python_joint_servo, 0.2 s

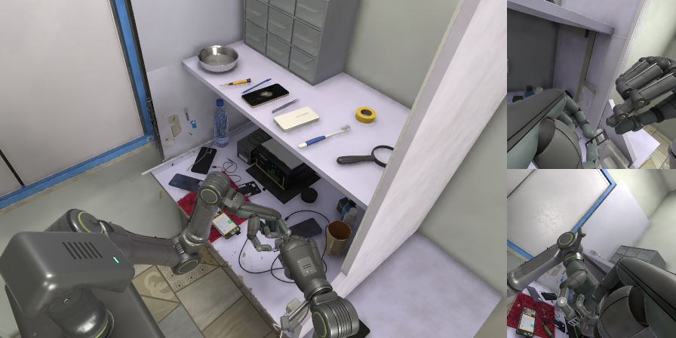R joints 33 4 136 64 -90 -12, 495 -6 317, 25 62 -75, 20 72 66, 3, tips 18 40 148, 19 70 149, 7 52 89, -12 48 79, -25 46 71. L joints 32 5 133 53 -105 50, 507 25 268, -21 -72 -66, -95 32 -5, 3, tips 21 -40 128, 22 -68 130, 8 -53 77, -12 -50 69, -26 -48 62. Torso joints 681. Camera 116 -314 1131, 46 52 -72, 77 -63 3
right.servo_j([0.571, 0.078, 2.379, 1.115, -1.572, -0.202])
right.gripper.move(0.003)
right.move_thumb(0.018, 0.040, 0.148)
right.move_index(0.019, 0.070, 0.149)
right.move_middle(0.007, 0.052, 0.089)
right.move_ring(-0.012, 0.048, 0.079)
right.move_little(-0.025, 0.046, 0.071)
left.servo_j([0.555, 0.081, 2.330, 0.919, -1.836, 0.865])
left.gripper.move(0.003)
left.move_thumb(0.021, -0.040, 0.128)
left.move_index(0.022, -0.068, 0.130)
left.move_middle(0.008, -0.053, 0.077)
left.move_ring(-0.012, -0.050, 0.069)
left.move_little(-0.026, -0.048, 0.062)
torso.move(0.681)

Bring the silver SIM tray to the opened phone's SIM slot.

right.servo_j([0.550, 0.028, 2.360, 1.084, -1.594, -0.246])
right.move_index(0.019, 0.071, 0.150)
right.move_little(-0.025, 0.047, 0.071)
left.gripper.move(0.000)
left.move_thumb(0.021, -0.044, 0.127)
left.move_index(0.023, -0.064, 0.128)
left.move_little(-0.025, -0.048, 0.063)
